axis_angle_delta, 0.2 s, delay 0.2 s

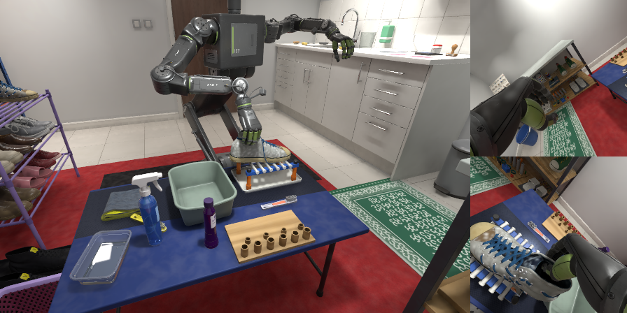R 431 -218 219, -18 6 -98, 97 -15 -19, 0, tips 15 39 124, 21 53 125, 3 51 125, -12 48 120, -28 50 110. L 394 413 500, 36 -14 -92, -85 35 -39, 30, tips 15 -24 124, 21 -69 126, 4 -70 125, -13 -71 121, -27 -72 110. Base. Camera 1112 -828 631, -70 54 -47, 61 79 0

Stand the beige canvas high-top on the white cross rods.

right position: -0.1 0.0 -0.5; rotation: -0.46 0.88 0.15 0.5; thumb: 0.3 2.9 -1.4; index: -0.1 -1.4 -0.6; middle: 0.1 -0.8 -0.4; ring: 0.0 -0.1 0.0; little: 0.0 0.0 0.0
left position: 0.0 0.0 0.0; gripper: 3.1; thumb: 0.0 0.0 0.0; index: 0.0 0.0 0.0; middle: 0.0 0.0 0.0; little: 0.0 0.0 0.0
base: 0.0 0.0 0.0
